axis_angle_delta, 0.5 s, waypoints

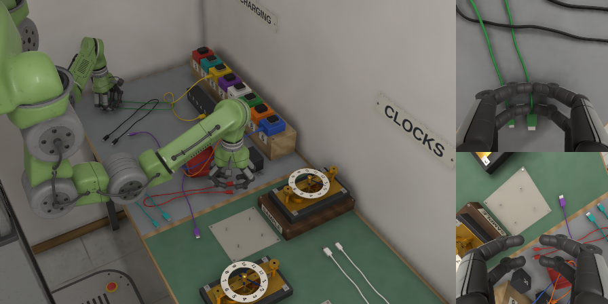R 502 -197 946, 0 1 -100, -82 57 1, 21, tips 18 -18 131, 18 18 131, -18 18 130, -18 -18 130. L 376 503 801, 9 -12 -99, -80 -60 0, 0, tips 19 7 131, 18 -6 132, -18 -9 131, -18 9 131. Base. Camera 16 -1043 1966, 36 64 -68, 87 -49 -1

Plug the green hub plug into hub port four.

right position: 0.0 0.0 0.0; rotation: 0.83 -0.55 0.05 0.1; thumb: 0.0 0.0 0.0; index: 0.0 0.0 0.0; middle: 0.0 0.0 0.0; ring: 0.0 0.0 0.0
left position: 0.0 0.0 -0.1; rotation: -0.88 -0.48 -0.07 0.1; thumb: 0.0 -1.1 -0.7; index: 0.0 1.6 -1.1; middle: 0.0 1.3 -0.8; ring: 0.0 -1.3 -0.8
base: 0.0 0.0 0.0
